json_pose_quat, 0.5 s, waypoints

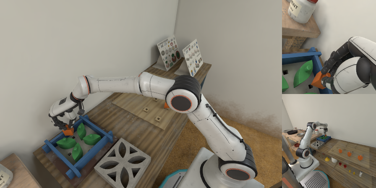R 767 362 144, 9 5 -99, 63 77 10, 5, tips 21 53 176, 33 77 177, 9 81 179, -15 61 79, -31 60 72. Base. Camera 165 440 736, 52 -58 -63, -74 -67 1
{"arm": {"position": [0.767, 0.362, 0.144], "rotation": [0.036, 0.335, 0.941, 0.039], "gripper": 0.005, "thumb": [0.021, 0.053, 0.176], "index": [0.033, 0.077, 0.177], "middle": [0.009, 0.081, 0.179], "ring": [-0.015, 0.061, 0.079], "little": [-0.031, 0.060, 0.072]}, "base": [0.000, 0.000, 0.000]}

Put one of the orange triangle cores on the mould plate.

{"arm": {"position": [0.766, 0.362, 0.101], "rotation": [0.035, 0.336, 0.940, 0.040], "gripper": 0.000, "thumb": [0.020, 0.062, 0.174], "index": [0.033, 0.075, 0.177], "middle": [0.009, 0.073, 0.175]}}
